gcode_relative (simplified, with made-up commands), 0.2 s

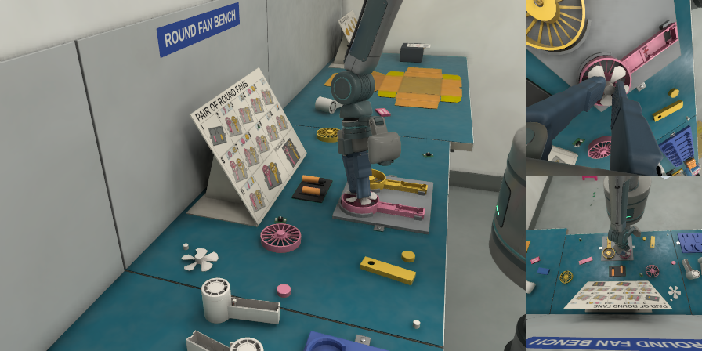R 458 44 52, -21 18 -96, -71 65 28, 16. Base. Camera 203 977 594, 43 -77 -46, -88 -48 -3

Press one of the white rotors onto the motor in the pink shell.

G91 G1 X-0.8 Y-0.3 Z-3.6 A0.0 B0.0 C0.0 S8.3
